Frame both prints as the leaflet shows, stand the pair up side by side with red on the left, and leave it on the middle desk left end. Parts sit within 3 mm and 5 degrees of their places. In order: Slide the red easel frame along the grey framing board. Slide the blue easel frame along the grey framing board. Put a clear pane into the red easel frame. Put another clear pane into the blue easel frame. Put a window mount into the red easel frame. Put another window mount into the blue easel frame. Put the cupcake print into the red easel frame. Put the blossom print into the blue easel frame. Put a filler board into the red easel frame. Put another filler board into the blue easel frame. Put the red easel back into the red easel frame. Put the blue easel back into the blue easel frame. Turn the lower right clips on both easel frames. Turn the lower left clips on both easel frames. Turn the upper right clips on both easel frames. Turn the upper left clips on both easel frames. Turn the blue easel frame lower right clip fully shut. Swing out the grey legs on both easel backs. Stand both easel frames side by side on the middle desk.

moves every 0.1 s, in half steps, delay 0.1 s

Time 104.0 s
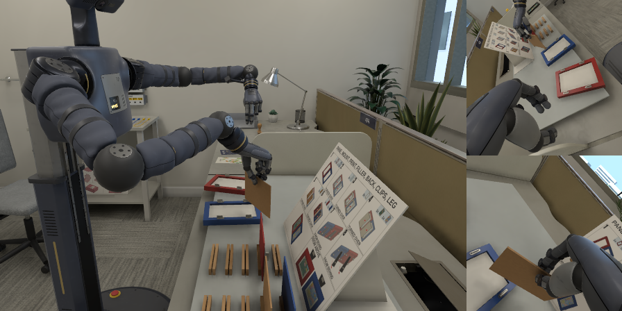C517 R512591484509599506589489545000t515539624i523552625m508552625r490541558l478541552e439553403 L514570608500600500496500600032t515477624i524430625m507429626r490460566l479461559e439525639

R483500608504470498500e538504551
R483500608502470500500r499501499
R483500608502470500500
R481500608504468500500
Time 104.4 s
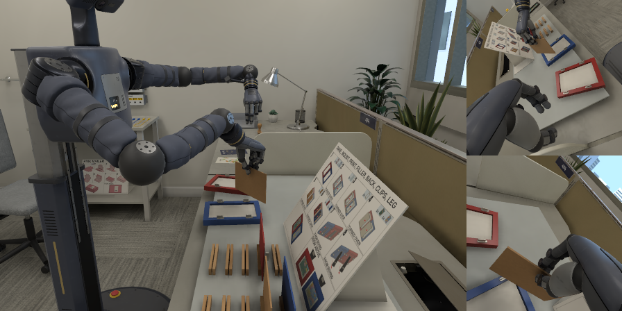C517 R509591507508599510577488563000t515539624i523552625m508552625r490542557l478542551e447555415 L514570608500600500496500600032t515477624i524430625m507429626r490460566l479461559e439525639

R481500608504468500500
R481500608502470500500
R481500608502470500500i499491496r500501499
R483500608504470500500
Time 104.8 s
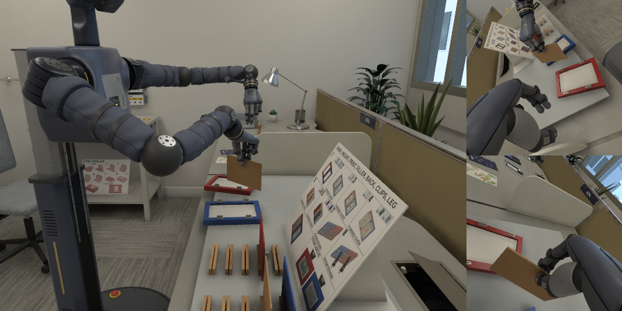C517 R504591531505599513560487579000t515539624i523552625m508552625r490542556l478542551e454556430 L514570608500600500496500600032t515477624i524430625m507429626r490460566l479461559e439525639

R483502608504470500500
R483508606502470500500e519488587
R482512602502470500500e519478583
R485516591504474500500e520464575
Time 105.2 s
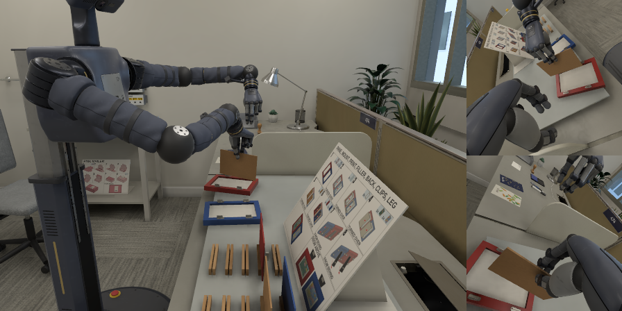C517 R500592554502599515541485590000t515539624i524552625m508552625r490543556l478542551e459554448 L514570608500600500496500600032t515477624i524430625m507429626r490460566l479461559e439525639

R488520571502486500500e515464559
R492516549502494498500
R494510525
hold
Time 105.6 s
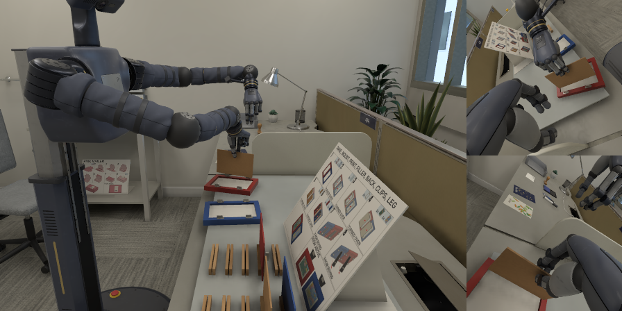C517 R498596568501599517531484594000t515539624i524552625m508552625r490543556l478542551e462548462 L514570608500600500496500600032t515477624i524430625m507429626r490460566l479461559e439525639

hold
hold
hold
hold
R500510498504502498500
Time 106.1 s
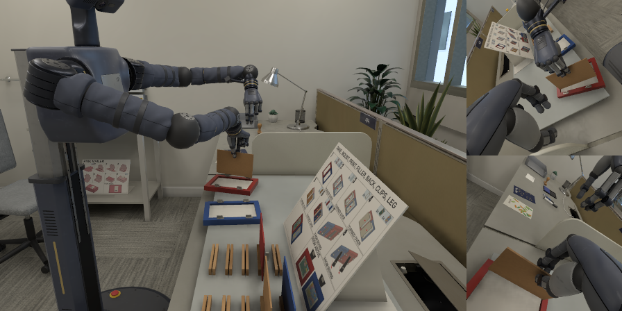C517 R498596568501599517532484593000t515539624i524552625m508552625r490543556l478542551e461549463 L514570608500600500496500600032t515477624i524430625m507429626r490460566l479461559e439525639

R498520498506504496500
R498522498506504496500
R498516498506504496500
R504510502t503519493i497492497m498490495
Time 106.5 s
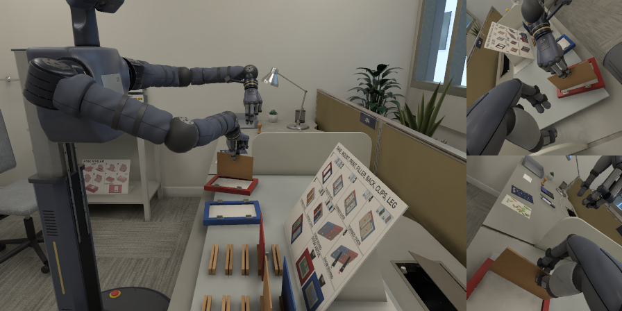C517 R498599568504598520533480592000t515539624i524552625m508552625r490543556l478542551e460552461 L514570608500600500496500600032t515477624i524430625m507429626r490460566l479461559e439525639

R508504505
R505502508500500494500
R497506506497502490500t502514495i499493497m498492496
R492508505t500505499i500497499m499497499
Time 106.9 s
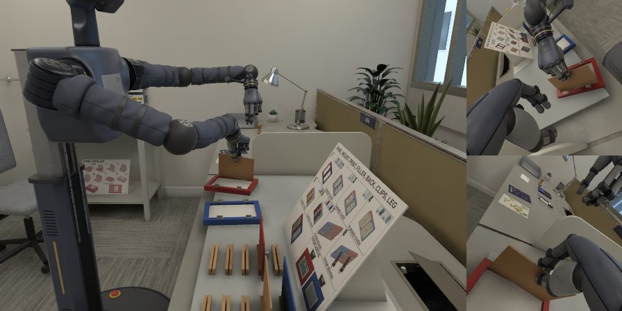C517 R499601569506597521533478592000t516540624i523553626m507552625r490543556l478542551e460553462 L514570608500600500496500600032t515477624i524430625m507429626r490460566l479461559e439525639

R492510503498500496500t500499500i501500500m500501500
R496512502t500498500i500502500m501502500
Rt500501500i499500500m501500500
Rt500500499i499501500m500501500
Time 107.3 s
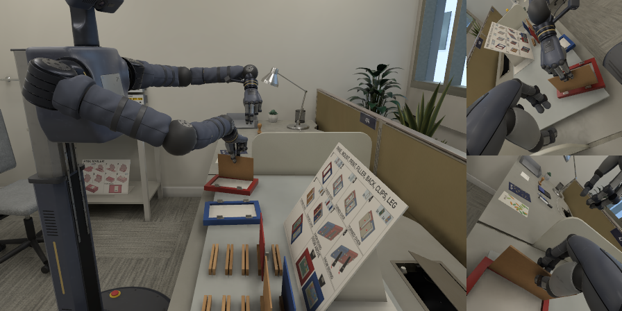C517 R498602569510597520533478592001t515538625i525554626m507554625r490543556l478542551e459553463 L514570607500600500496500600032t515477624i524430625m507429626r490460566l479461559e439525639

R498498496t500497500i500504500m500503500
R495494488500500502500t500487499i501513499m501514499r500500503l500499501
R494494480t500494500i500505500m500506500r500499504l501497503
R489504467500498504500t500490500i500510500m499510500r500497505l501498505
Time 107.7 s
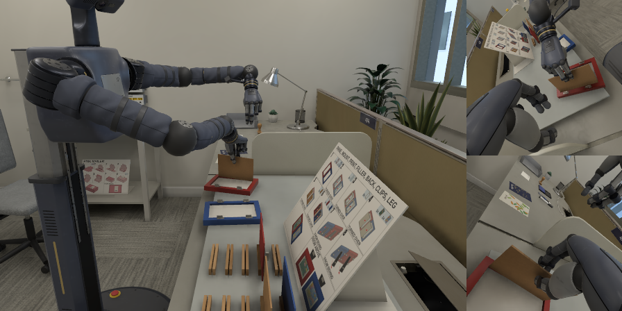C517 R497602569510598520533478592009t515534624i524558625m508558625r490543556l478541551e459553462 L514570608500600500496500600032t515477624i524430625m507429626r490460566l479461559e439525639

R484518457t500497500i499504500m498503500r500498505l500499503e498504456
R484532453498498504500t500493500i500509500m499509500r500500504l500500502
R484540455t500498500i500503500m500503500r500501504l500500502
R487546463500498502500t500493500i500507500m500507500r500500502
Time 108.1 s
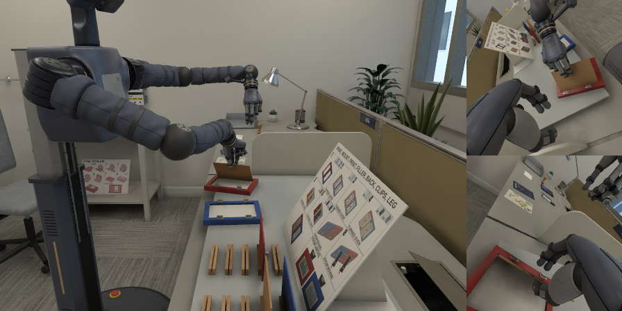C517 R495605561507598520533479592026t515526624i524567625m506567625r490540562l478539555e459554453 L514570608500600500496500600032t515477624i524430625m507429626r490460566l479461559e439525639

R490548473t500497500i500503500m500503500r500500502
R493546483t500493500i500507500m500507500l501500502
R497536488t500497500i500503500m500503500r500500501
R497520490t500494500i500506500m500506500
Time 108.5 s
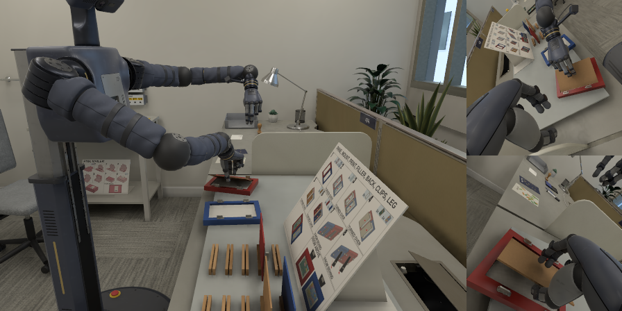C517 R493615554506598520532479592038t515520624i524573626m507574625r490541565l478539557e456559448 L514570608500600500496500600032t515477624i524430625m507429626r490460566l479461559e439525639

R495508490l500500501
R498504500l500500501
R505502512
R508500519
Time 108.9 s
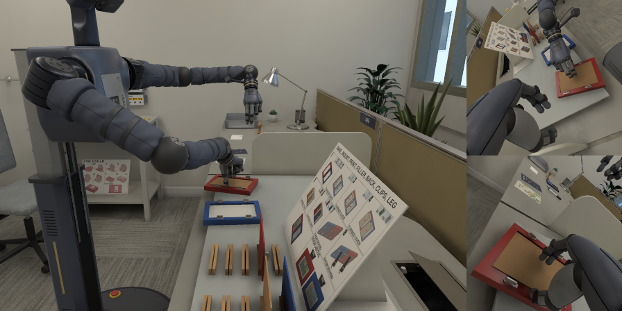C517 R492618553506598520532479592049t515515624i524579626m507579625r490541566l479539559e455561448 L514570608500600500496500600032t515477624i524430625m507429626r490460566l479461559e439525639

R508498519
R503486512
R502472504
R500476500
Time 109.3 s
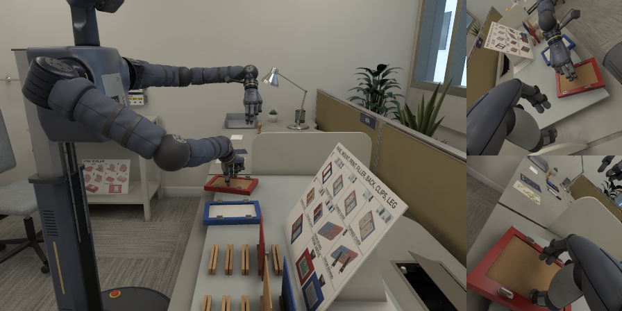C517 R493617557506598519532480593050t515514624i524579626m507580625r490541566l479539559e456560451 L514570608500600500496500600032t515477624i524430625m507429626r490460566l479461559e439525639

R500490500
hold
hold
R502492474500506500500i500499500m500499500
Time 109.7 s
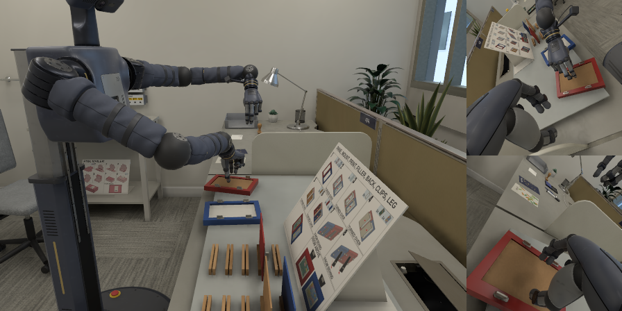C517 R493614557506598520532479592050t515514624i524579626m507580625r490541566l479539559e456559451 L514570608500600500496500600032t515477624i524430625m507429626r490460566l479461559e439525639

R503484444498512500500t500501500
R505480415498518500500t501506500i500497500m500497500
R506478403498522502500t500503500e483498413
R509480395498524502500t501506500i500497500m500497500e476494408
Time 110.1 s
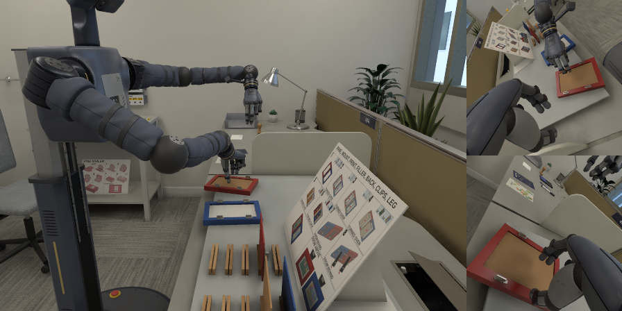C517 R494611547508598518539480590048t515516624i524578626m507578625r490541566l479539559e455559441 L514570608500600500496500600032t515477624i524430625m507429626r490460566l479461559e439525639

R509480393498524500500t500501500e471494410
R507484391498524502500t500505499i500497499m500497499
R507488391498524502500t500499500i500499500m500499500
R509488389498522502500t500504500i500497500m500498500l500500499
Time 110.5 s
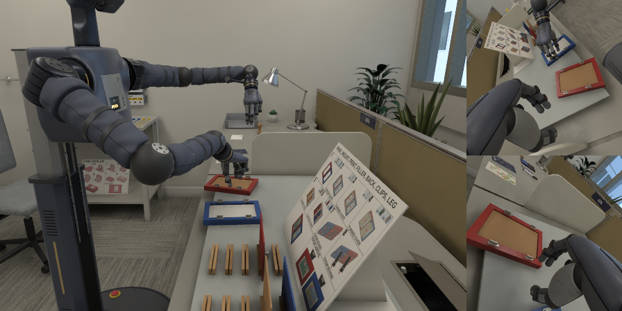C517 R496607524510598516555481582040t515520624i524575625m507575625r490541566l479539559e449558422 L514570608500600500496500600032t515477624i524430625m507429626r490460566l479461559e439525639

R509490389498522502500t500498501i500501501m500501501l501500500
R509490391498524502500t500504500i500498500m500498500
R509488393498524502500t499500500m500498500l500500501
R509488391498524502500t500505499i500496499m500497499l500500499e455470437
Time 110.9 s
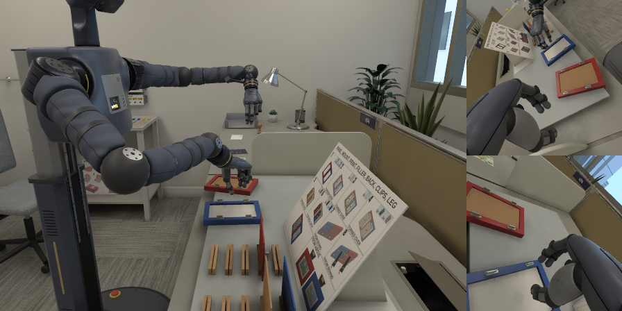C517 R498605500512599513568483571038t515521624i524574626m507575625r490541566l479539559e439556406 L514570608500600500496500600032t515477624i524430625m507429626r490460566l479461559e439525639

R509488391496524502500t500499500i500499500m500499500l500500501
R509488391498524502500t500504500i500498500m500498500l500500499
R509490391498524502500t500500501m500498500l500500501
R509490391498524502500t500504500i500498500l500500499
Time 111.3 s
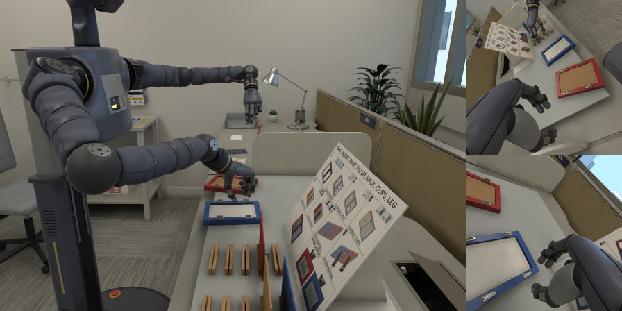C517 R501602477512599509580485558033t515524624i524571625m507572625r490541566l479539559e429550393 L514570608500600500496500600032t515477624i524430625m507429626r490460566l479461559e439525639

R509488391498522502500t500500501i500498500m500498500l501500500
R509488389498522502500t500505499i500497500m500498500
R509488389498524502500t499500500i500498500m500498500
R509488391498524502500t500500499m500498500e460468473
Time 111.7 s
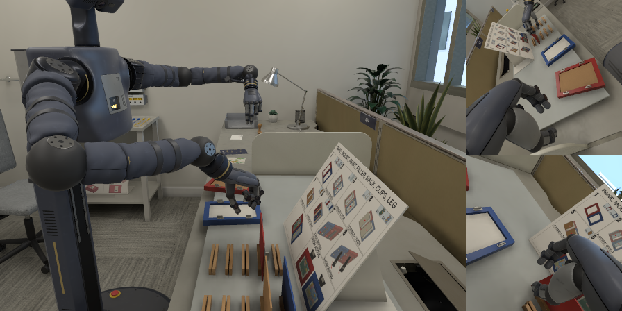C517 R503600453512599506589487544028t515526625i524569625m506569625r490541566l479539559e418544384 L514570608500600500496500600032t515477624i524430625m507429626r490460566l479461559e439525639

R509488391498524502500t500499500i500499500m500498500e462466475
R511488391498524502500t501504499i500498499e466466479
R509488391500524502500t500502500i500498500m500498500e469476485
R509488391500524502500t500504500i500498500e471478486
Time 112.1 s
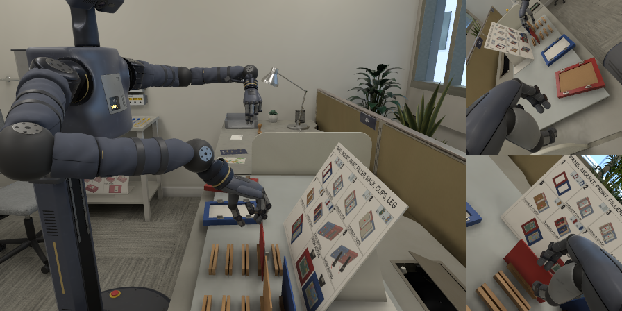C517 R505598430511599503595488528025t515527624i524567625m506567625r490541566l479539559e410537379 L514570608500600500496500600032t515477624i524430625m507429626r490460566l479461559e439525639

R509490389498524502500t500500501m500498501
R511490389498524502500t500502500m500498500
R509494391498524502500t501508498i499496499m500495498r500500498l500501498
R510500397500522502500t500502499i500499500m500498499r500499500l500500501
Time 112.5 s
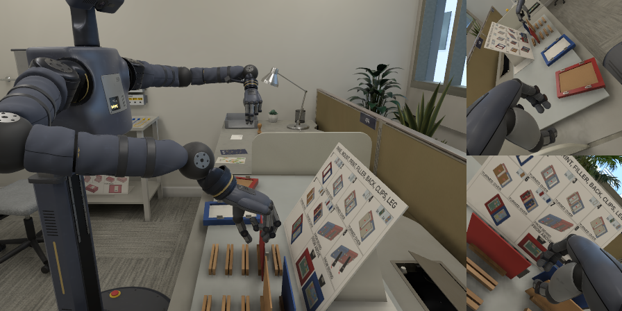C517 R507595406510600501599490510020t515530624i524565625m506565626r490541566l479539559e404533376 L514570608500600500496500600032t515477624i524430625m507429626r490460566l479461559e439525639

R508506405500520502500t500506498i500497499m500497499r500500499l500500499
R506512423498514500500t499497501i500501501m500501501r500500501l500500501
R504512446498508500500t500505499i500498499m500498499r500500499l500500499
R502508472t501511497i499495499m499495498r500500497l500500498
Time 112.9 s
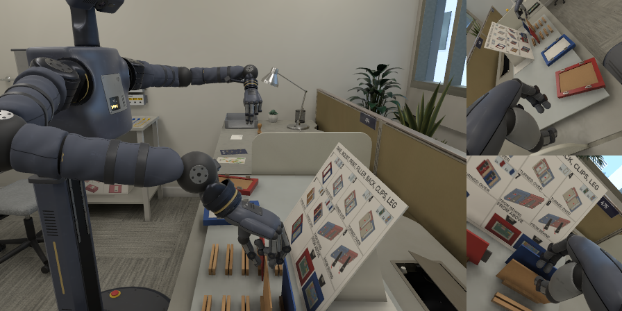C517 R509596386509600500600491496012t515535623i524562625m506562624r490540565l479539559e403532376 L514570608500600500496500600032t515477624i524430625m507429626r490460566l479461559e439525639

Rt500499500i500499500m500499500r500500501l500500501
Rt500502500i500498500m500498500r500501500l501500500
Rt499490503i501503501m500504502r500500502l500500502
R500502500r500500501
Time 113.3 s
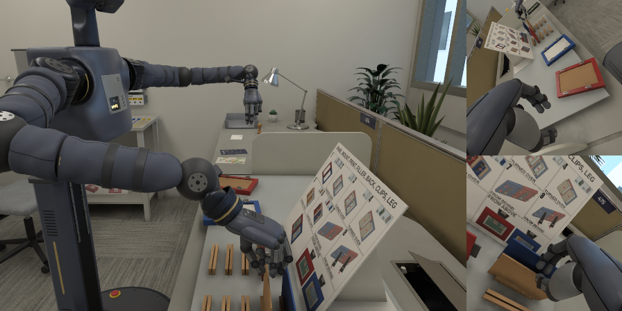C517 R509597383509600500599491495007t515538622i523560624m506560624r490540565l479539559e403533376 L514570608500600500496500600032t515477624i524430625m507429626r490460566l479461559e439525639

R506516500500498502500l500500501
R510530501500498504500r500500501
R508536503
R502532500
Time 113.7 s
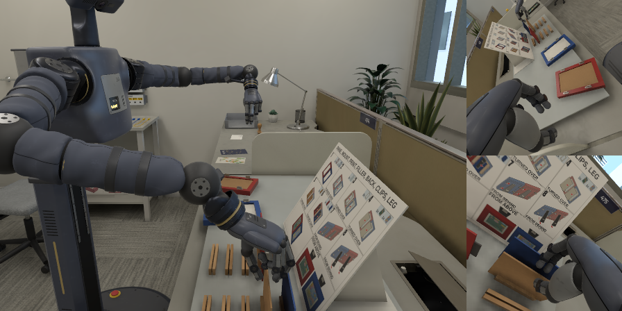C517 R510600383507600500600493496016t515531624i524562625m506563625r490540566l479539559e405534377 L514570608500600500496500600032t515477624i524430625m507429626r490460566l479461559e439525639

R498520500
hold
hold
Rt500504500i500497500m500497500
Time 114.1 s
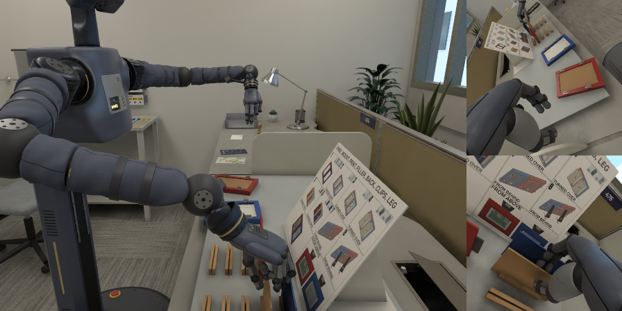C517 R510605383507600500600493496016t515531624i524562625m506563625r490540566l479539560e406536377 L514570608500600500496500600032t515477624i524430625m507429626r490460566l479461559e439525639

Rt500505500i500496500m500496500
Rm500496500
Rt500504500i500496500m500496500
Rt500504500i500496500m500496500
